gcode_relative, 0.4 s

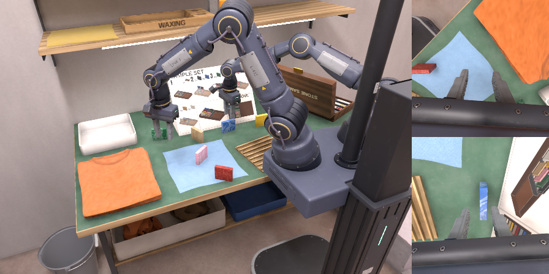R 529 179 920, 0 0 -100, 98 18 0, 36. L 301 542 1032, 0 0 -100, 71 71 1, 40. Base. Camera -613 714 1614, 79 -28 -55, -36 -93 -4

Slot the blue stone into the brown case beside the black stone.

T1 G91 G1 X3.7 Y0.8 Z-18.5 A-0.2 B0.1 C-3.5 S36.0
T2 G91 G1 X-0.1 Y-0.5 Z0.3
